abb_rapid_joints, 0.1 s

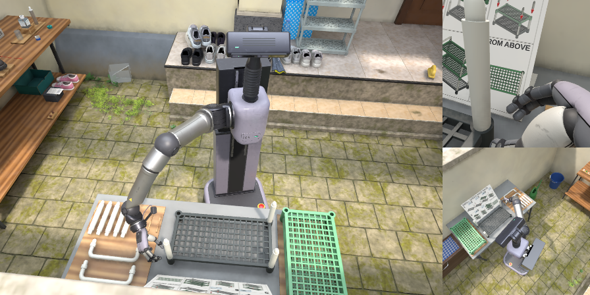R joints 114 43 -25 70 -93 60 101, 515 -436 66, 26 65 -71, 95 -31 6, 34, tips 13 17 105, 20 62 105, 6 63 106, -8 34 55. Torso joints 689. Base. Camera 1024 -299 1196, -66 12 -74, 16 99 2
MoveAbsJ [114.3,42.8,-25.1,69.7,-92.8,59.9,100.9], vmax, fine, tool0;
g_MoveTo 33.5;
Set_thumb [12.6,16.5,104.9];
Set_index [19.6,62.2,105.4];
Set_middle [5.5,63.0,105.6];
Set_ring [-8.2,34.0,54.8];
Set_torso [689.0];
Set_base [0.0,0.0,0.0];

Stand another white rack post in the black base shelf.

MoveAbsJ [114.2,44.3,-26.5,67.0,-95.2,62.9,92.1], vmax, fine, tool0;
g_MoveTo 33.8;
Set_thumb [12.9,15.9,104.9];
Set_index [19.5,62.4,105.4];
Set_middle [5.8,63.1,105.5];
Set_ring [-8.2,34.1,55.3];
Set_base [0.0,0.1,0.0];
